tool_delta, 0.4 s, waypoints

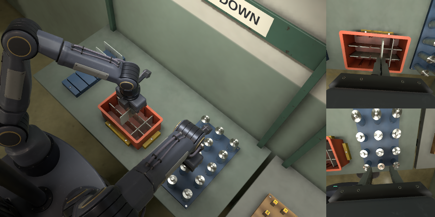R 87 957 330, 0 100 0, 72 0 -69, 50. L -88 998 552, 0 100 0, 72 0 -70, 2. Base. Camera 1138, 2 87 49, 100 -3 0

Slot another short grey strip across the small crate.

R500500500 L501500543500500499498 B500500500
